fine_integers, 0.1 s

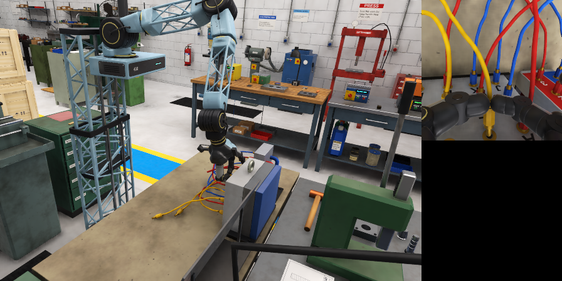R 684 -183 158, 21 30 -93, 9 94 32, 0, tips 0 -15 159, 30 94 177, 0 8 162, -30 94 176. Base. Camera 925 -1160 746, -29 87 -40, 94 34 5
68387,-18268,15801,1779,29051,4707,0,0,-1462,15901,3034,9362,17669,0,829,16177,-3034,9375,17623,0,0,0

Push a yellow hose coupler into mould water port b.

68766,-18248,15641,1783,29038,4707,0,0,-809,15513,3034,9378,17656,0,-89,15592,-3034,9418,17592,-3,0,0
